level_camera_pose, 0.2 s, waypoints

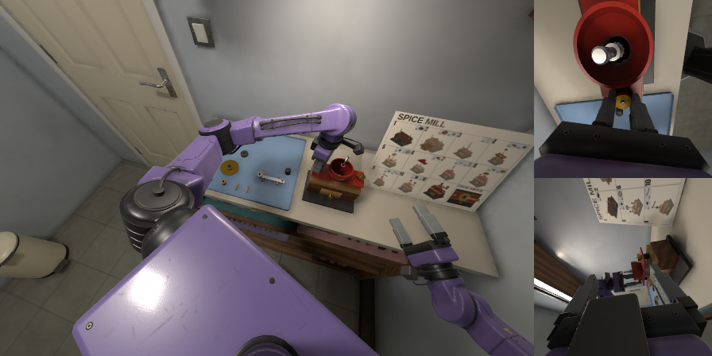R 394 484 174, -14 0 99, 0 100 0, 94. L 189 528 382, 0 100 0, -57 0 -82, 27. Base. Head 40 58. Camera 662, 0 85 53, 100 0 0
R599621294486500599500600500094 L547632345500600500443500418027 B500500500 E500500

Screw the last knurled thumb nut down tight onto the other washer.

R598621293 L547632345500600500440500420000
